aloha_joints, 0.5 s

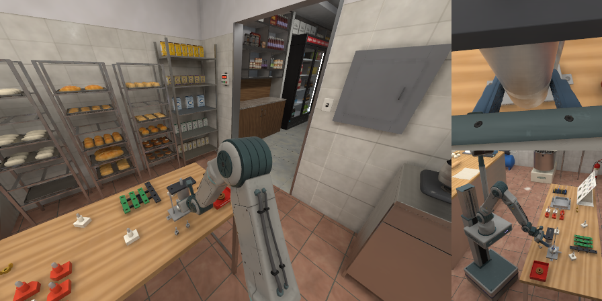R joints -1 28 16 125 -10 -26 -2, 615 175 107, 74 35 -58, 42 -91 -1, 56. Torso joints 497. Base. Camera 12 125 697, 85 -24 -47, -27 -96 0
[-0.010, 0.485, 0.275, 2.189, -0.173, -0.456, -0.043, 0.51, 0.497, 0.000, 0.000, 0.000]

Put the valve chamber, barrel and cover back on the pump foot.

[-0.052, 0.556, 0.258, 2.053, -0.147, -0.400, -0.060, 0.41, 0.498, 0.000, 0.000, 0.000]
